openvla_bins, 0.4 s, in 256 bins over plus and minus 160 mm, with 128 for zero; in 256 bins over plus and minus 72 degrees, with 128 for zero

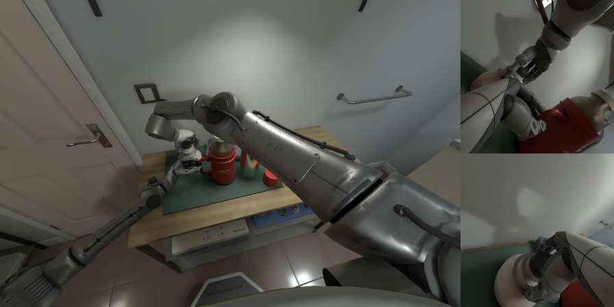R -218 -24 786, -1 69 72, 59 -58 56, 66, tips 12 11 134, 26 93 135, 7 92 136, -11 85 132. L -142 50 695, 98 -14 14, 20 70 -68, 12, tips 16 -34 134, 25 -62 135, 7 -62 135, -11 -61 131. Base. Head -11 46. Camera 1498, 0 -70 -72

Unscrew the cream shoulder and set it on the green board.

128 117 117 128 128 128 183 127 122 127 128 134 128 128 134 128 128 135 128 128 128 128 128 128 128 52 127 133 128 129 121 128 128 121 128 128 121 128 128 128 128 128 128
